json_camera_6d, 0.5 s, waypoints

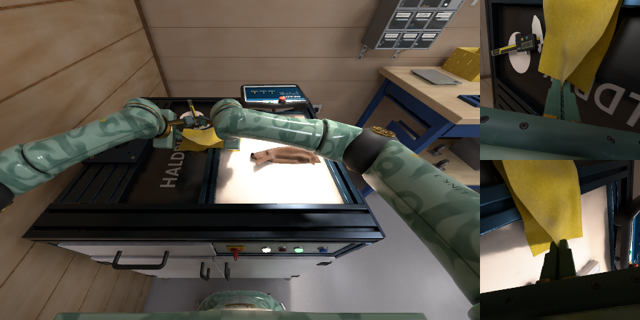R -19 -83 570, 2 3 100, 4 -100 3, 2. L -222 -88 577, 2 3 100, -3 100 -3, 2. Base. Head 0 49. Camera 1326, 0 -66 -75
{"right": {"position": [-0.019, -0.083, 0.570], "rotation": [-0.999, -0.035, 0.021, 0.036, -0.999, 0.029], "gripper": 0.002}, "left": {"position": [-0.222, -0.088, 0.577], "rotation": [0.999, 0.033, -0.025, -0.034, 0.999, -0.029], "gripper": 0.002}, "base": [0.000, 0.000, 0.000], "head": [0.000, 0.850]}

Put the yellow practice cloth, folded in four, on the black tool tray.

{"right": {"position": [-0.020, -0.061, 0.583], "rotation": [-0.999, -0.034, 0.023, 0.036, -0.998, 0.057], "gripper": 0.004}, "left": {"position": [-0.223, -0.066, 0.590], "rotation": [0.999, 0.032, -0.026, -0.033, 0.998, -0.052], "gripper": 0.004}, "base": [0.000, 0.000, -0.001], "head": [0.002, 0.851]}
